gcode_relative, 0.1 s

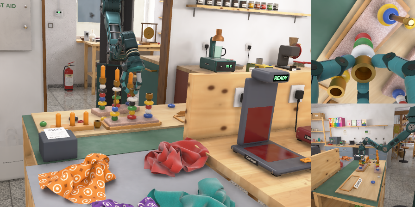R 593 228 179, 0 0 -100, -77 -64 0, 29, tips 0 -22 152, 20 11 152, -21 12 152. Base. Camera 2102 447 525, -96 -7 -26, -9 99 6

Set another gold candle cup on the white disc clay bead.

G91 G1 X0.0 Y0.0 Z0.0 A0.0 B0.0 C0.0 S31.3
M100 (index) 0.4 1.2 0.4
M100 (middle) -0.5 1.3 0.5
